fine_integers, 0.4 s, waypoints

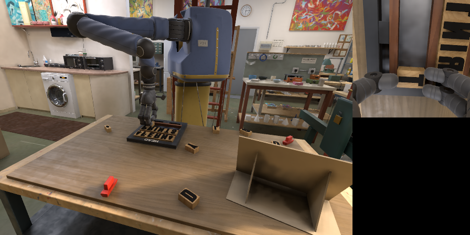R 498 -453 920, 2 0 -100, 88 -47 2, 39, tips 0 -32 159, 15 30 160, -15 30 161. Base. Camera 1318 -522 1266, -90 23 -36, 24 97 3
49838,-45324,91951,26859,16126,304,3899,0,-3186,15915,1517,2967,16031,-1517,2958,16054,0,0,0

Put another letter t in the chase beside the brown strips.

49825,-45440,91863,26860,16119,320,4448,0,-3507,15926,1517,3269,16025,-1517,3263,16057,-2,-3,-1
